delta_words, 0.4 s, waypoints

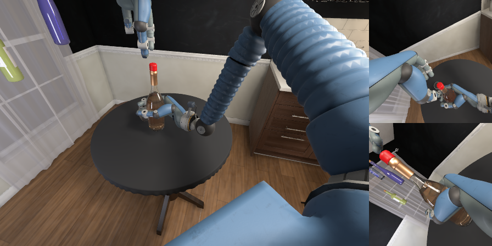R -202 435 627, -99 8 -8, -8 0 100, 19, tips 26 50 195, 37 107 197, 7 85 197, -22 96 193. L -141 161 629, 0 100 0, 9 0 -100, 60, tips 27 -32 197, 42 -118 199, 11 -118 199, -19 -64 106. Camera 614, 0 64 77, 100 0 0

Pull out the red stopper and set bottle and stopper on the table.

R up 3 near 1 tipright 1 close 15t504523494i500493499m500494498r500499500 L right 0 open 1t500500500i500500500m500499500r500500500
